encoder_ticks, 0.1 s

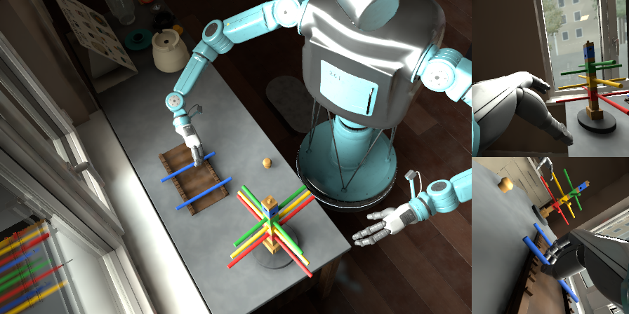R joints 41 57 -44 68 138 -47 -107, 560 -353 727, 39 28 -88, 37 83 42, 7, tips 15 36 124, 23 58 125, 6 58 125. L joints 31 81 -44 119 122 8 -15, 527 268 895, 40 -64 -65, -87 -4 -49, 96, tips 15 12 123, 21 -106 124, 4 -106 125. Torso joints 214. Base. Camera 1021 340 2094, -35 -37 -86, -58 80 -11
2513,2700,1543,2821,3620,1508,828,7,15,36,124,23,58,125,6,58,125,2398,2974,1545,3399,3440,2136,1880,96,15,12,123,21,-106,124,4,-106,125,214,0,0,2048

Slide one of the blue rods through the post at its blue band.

2515,2710,1543,2837,3618,1513,841,0,16,48,120,23,54,123,6,52,123,2397,2974,1546,3399,3439,2136,1881,96,15,12,123,21,-106,124,4,-106,125,214,0,0,2048
